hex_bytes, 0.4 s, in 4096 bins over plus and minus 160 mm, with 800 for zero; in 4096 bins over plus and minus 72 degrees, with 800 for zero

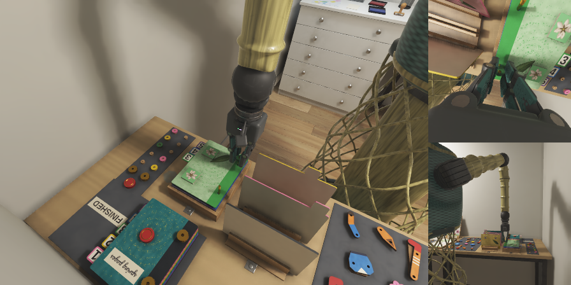R 86 476 408, 0 100 0, -85 0 52, 15. Base. Camera 1375, 2 72 69, 100 -3 0

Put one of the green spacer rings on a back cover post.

7FF8038C3800800800E47800800800
